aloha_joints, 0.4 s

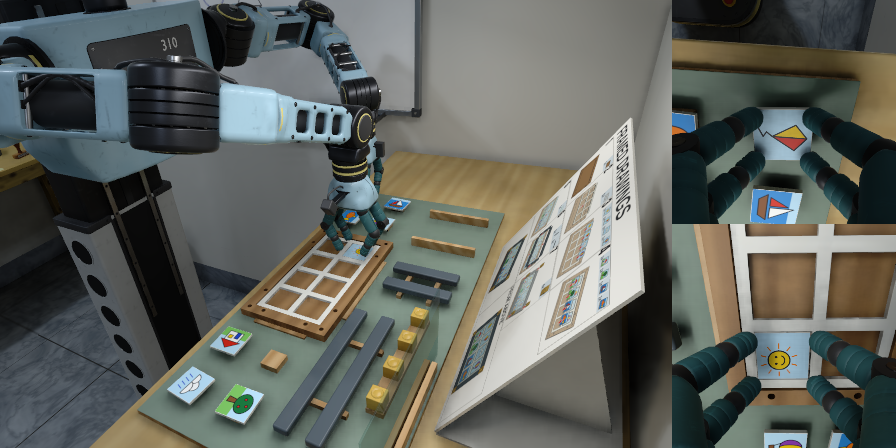R joints 89 -8 -111 77 -86 69 85, 394 114 47, 0 0 -100, -100 1 0, 34, tips 19 -25 131, 19 25 131, -19 25 131, -19 -25 131. L joints 60 88 -88 132 70 -71 -39, 317 320 37, 0 0 -100, -5 100 0, 26, tips 19 20 131, 19 -22 131, -19 -22 131, -19 20 131. Torso joints 699. Base. Camera 720 -497 492, -44 74 -50, 88 47 -9
[1.047, 1.534, -1.528, 2.304, 1.217, -1.235, -0.688, 0.23, 0.019, 0.020, 0.131, 0.019, -0.022, 0.131, -0.019, -0.022, 0.131, -0.019, 0.020, 0.131, 1.556, -0.146, -1.937, 1.343, -1.503, 1.209, 1.488, 0.31, 0.019, -0.025, 0.131, 0.019, 0.025, 0.131, -0.019, 0.025, 0.131, -0.019, -0.025, 0.131, 0.699, 0.000, 0.000, 0.000]

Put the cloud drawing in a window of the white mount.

[1.068, 1.496, -1.505, 2.321, 1.236, -1.284, -0.716, 0.10, 0.019, 0.009, 0.127, 0.019, -0.006, 0.125, -0.019, -0.005, 0.125, -0.019, 0.004, 0.125, 1.679, 0.217, -1.981, 1.808, -1.554, 1.174, 1.597, 0.31, 0.019, -0.025, 0.131, 0.019, 0.026, 0.131, -0.019, 0.025, 0.132, -0.019, -0.025, 0.131, 0.699, 0.000, 0.000, 0.000]
